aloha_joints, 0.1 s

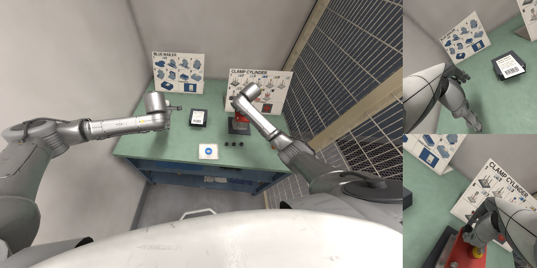R joints 29 32 -24 87 15 -74 44, 724 -344 141, -1 -1 -100, 96 -27 -1, 9, tips 16 34 134, 17 70 135, 7 48 73, -11 43 65. L joints 59 42 -76 112 29 -79 88, 642 81 209, 0 0 -100, -100 0 0, 104, tips 9 10 133, 25 -112 135, 6 -113 135, -11 -113 131. Torso joints 866. Base. Camera 128 -13 755, 57 -9 -82, -16 -99 0
[1.030, 0.727, -1.335, 1.950, 0.499, -1.381, 1.534, 1.00, 0.009, 0.010, 0.133, 0.025, -0.112, 0.135, 0.006, -0.113, 0.135, -0.011, -0.113, 0.131, 0.514, 0.550, -0.427, 1.515, 0.259, -1.292, 0.775, 0.08, 0.016, 0.034, 0.134, 0.017, 0.070, 0.135, 0.007, 0.048, 0.073, -0.011, 0.043, 0.065, 0.866, 0.000, 0.000, 0.000]

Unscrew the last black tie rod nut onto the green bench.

[1.030, 0.726, -1.335, 1.948, 0.500, -1.379, 1.533, 1.00, 0.009, 0.010, 0.133, 0.025, -0.112, 0.135, 0.006, -0.113, 0.135, -0.011, -0.113, 0.131, 0.531, 0.693, -0.462, 1.515, 0.683, -1.081, 0.267, 0.00, 0.017, 0.048, 0.129, 0.019, 0.053, 0.130, 0.007, 0.048, 0.070, -0.011, 0.044, 0.062, 0.866, 0.000, 0.000, 0.000]
